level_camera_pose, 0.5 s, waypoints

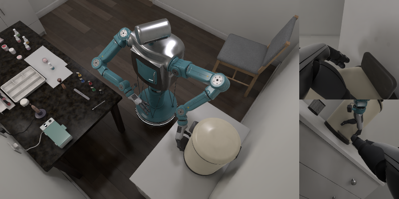R -71 1381 697, 30 87 -38, 54 -49 -69, 29, tips 55 104 74, 27 143 97, 4 153 101. L 221 1310 420, 52 77 -37, 58 0 82, 96, tips 13 8 123, 22 -104 125, 3 -102 126. Camera 2246, -1 87 49, 100 1 0
R482845424530587462554451431029t500500500i500500500m500500500 L555828355552577463558500582096t500500500i500500500m500500500

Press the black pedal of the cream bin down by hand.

R482845424531587462554451431030 L536811363552577463558500581096t502503500i500499500m501496499
